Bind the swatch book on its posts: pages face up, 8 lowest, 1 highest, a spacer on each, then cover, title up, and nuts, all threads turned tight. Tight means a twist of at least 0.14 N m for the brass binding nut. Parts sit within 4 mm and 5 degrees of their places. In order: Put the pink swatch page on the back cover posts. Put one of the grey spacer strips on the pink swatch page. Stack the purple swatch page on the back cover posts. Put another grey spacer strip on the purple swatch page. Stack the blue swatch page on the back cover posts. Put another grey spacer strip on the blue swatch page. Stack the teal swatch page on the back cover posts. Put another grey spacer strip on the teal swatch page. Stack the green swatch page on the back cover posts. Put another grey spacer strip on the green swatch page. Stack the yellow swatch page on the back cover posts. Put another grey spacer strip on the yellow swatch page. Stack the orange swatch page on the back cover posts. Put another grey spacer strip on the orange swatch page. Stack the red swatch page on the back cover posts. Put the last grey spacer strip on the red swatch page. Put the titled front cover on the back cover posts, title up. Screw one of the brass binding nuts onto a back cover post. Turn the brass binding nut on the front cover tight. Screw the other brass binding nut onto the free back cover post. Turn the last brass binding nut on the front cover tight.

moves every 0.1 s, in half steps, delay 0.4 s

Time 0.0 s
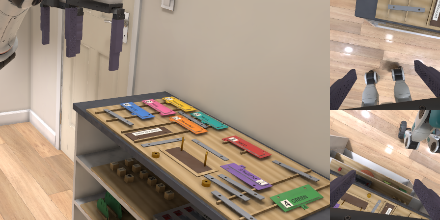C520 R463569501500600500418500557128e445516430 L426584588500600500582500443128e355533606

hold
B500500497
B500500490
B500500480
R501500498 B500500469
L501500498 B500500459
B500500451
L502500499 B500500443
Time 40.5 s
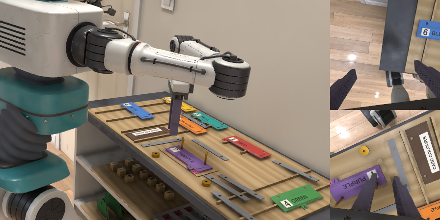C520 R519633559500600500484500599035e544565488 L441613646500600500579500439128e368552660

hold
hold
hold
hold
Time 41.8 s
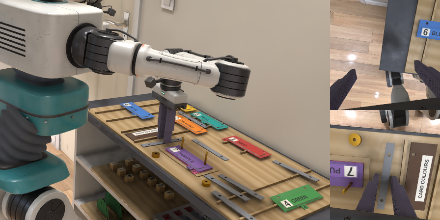C520 R515645566500600500446500584026e547569499 L441614646500600500579500439128e368552660

R500500500500500500486
hold
hold
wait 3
R500492500
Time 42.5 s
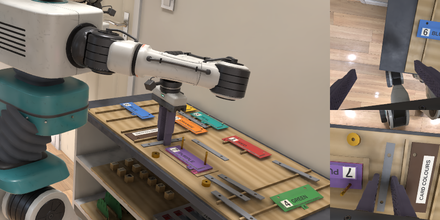C520 R515646566500600500446500584026e547570499 L441614646500600500579500439128e368552660

R500480500500500500492
R506458493500488500500
R515432483500468500500
R527432470500444500500
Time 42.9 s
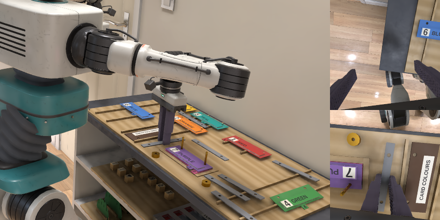C520 R515646566500600500446500584017e547570499 L441614646500600500579500439128e368552660

R536454458498422499500
R544476452498408499500
R546492450500402500500
R547500448500402500500
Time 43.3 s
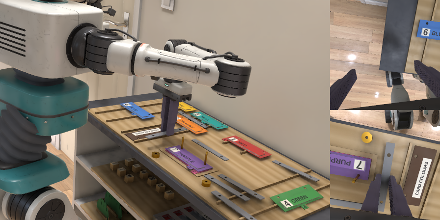C520 R517635564500600501432500574017e546567495 L441614646500600500579500439128e368552660

R546502450501402498500
R543506454499406498500
R540512459499416498500
R529512468500436500500
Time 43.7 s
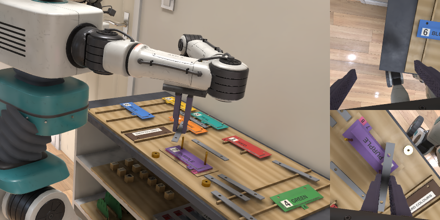C520 R527630553499600501401499513017e542564481 L441614646500600500579500439128e368552660

R515508481500464500500
R506504493
R500502500498496499500
hold
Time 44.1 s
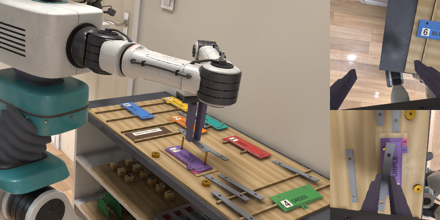C520 R536632544500600500414500450017e536564469 L441614646500600500579500439128e368552660

R500500500500500500500
hold
hold
hold
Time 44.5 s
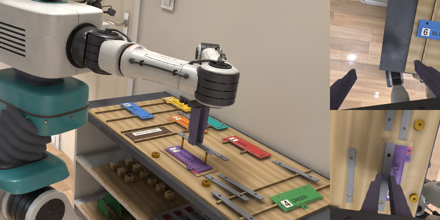C520 R537633542500600500420500440017e534564467 L441614646500600500579500439128e368552660

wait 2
R499500502
R497502503
R499508502
R500512500
R500512500
R500510500
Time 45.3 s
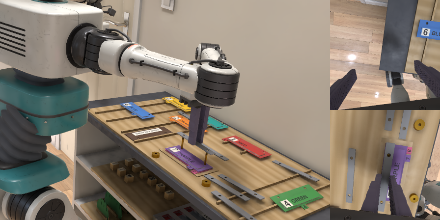C520 R537633542500600500420500441017e534564467 L441614646500600500579500439128e368552660

R500510500
R500510500
R500512500
R500512500
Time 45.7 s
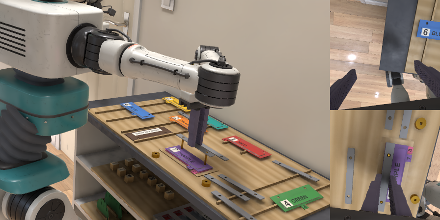C520 R537635542500600500420500441017e535564467 L441614646500600500579500439128e368552660

R500512500
R500510500
R500510500
R500512500
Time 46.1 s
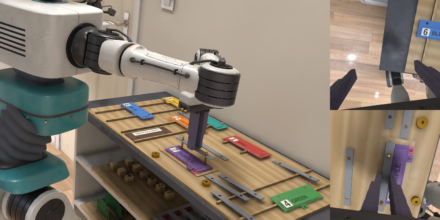C520 R537637542500600500420500441017e535564467 L441614646500600500579500439128e368552660

R500512500
R500510500
R500510500
R500510500
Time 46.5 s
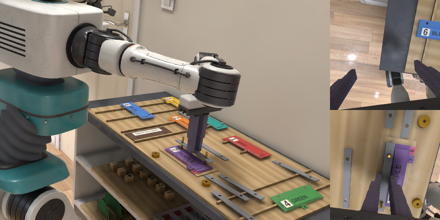C520 R537640542500600500420500441017e535565468 L441614646500600500579500439128e368552660

R500508500
hold
R500500500
hold
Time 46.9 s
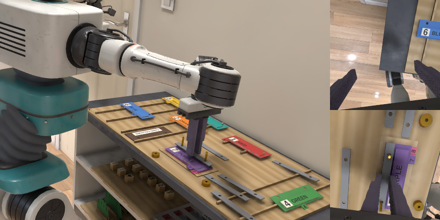C520 R537642542500600500420500441017e535565468 L441614646500600500579500439128e368552660

R500500500500500500519
hold
hold
hold
R500498500
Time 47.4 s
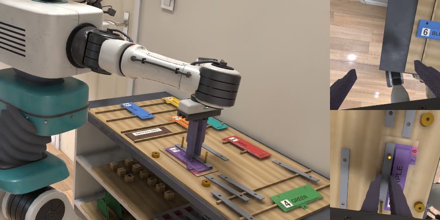C520 R537643542500600500419500441017e535565468 L441614646500600500579500439128e368552660

R500486500
R497470505
R485450527
R470438552
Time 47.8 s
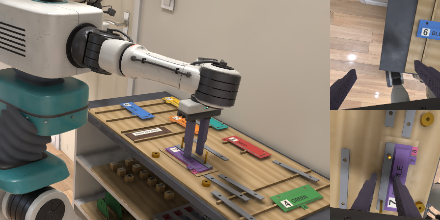C520 R537643542500600500419500441036e535565468 L441614646500600500579500439128e368552660

R453452583e545494587 Le500500500
R439478606e554492622
R434494615
R430500616
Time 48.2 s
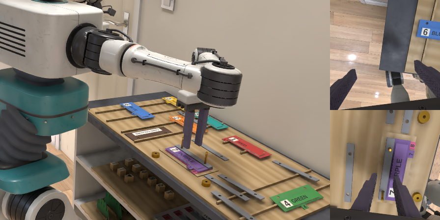C520 R535635546500600500419500441036e536565470 L441614646500600500579500439128e368552660

R429500618
R431502618
R431502618e483496640
R431502620
